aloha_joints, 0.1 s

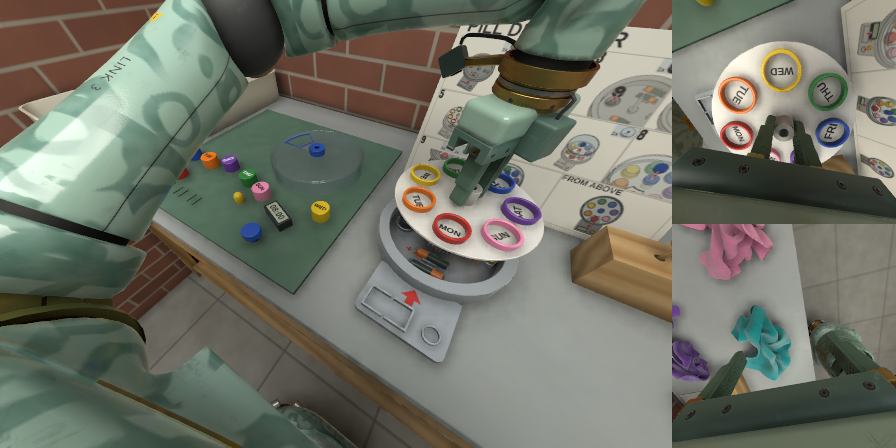R joints 43 140 -23 100 -80 110 -136, 359 -524 218, 0 0 -100, -100 -1 0, 110. L joints 131 12 -89 87 -111 119 -86, 531 7 123, 0 0 -100, 85 -52 0, 25. Torso joints 127. Base. Head 32 50. Camera 237 40 331, 54 34 -77, 53 -85 0
[2.281, 0.208, -1.550, 1.514, -1.930, 2.075, -1.493, 0.23, 0.759, 2.436, -0.398, 1.745, -1.394, 1.918, -2.375, 1.00, 0.127, 0.000, 0.000, 0.000, 0.557, 0.874]

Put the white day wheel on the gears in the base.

[2.266, 0.215, -1.559, 1.535, -1.932, 2.049, -1.471, 0.00, 0.761, 2.437, -0.399, 1.745, -1.393, 1.919, -2.376, 1.00, 0.127, 0.000, 0.000, 0.000, 0.556, 0.874]
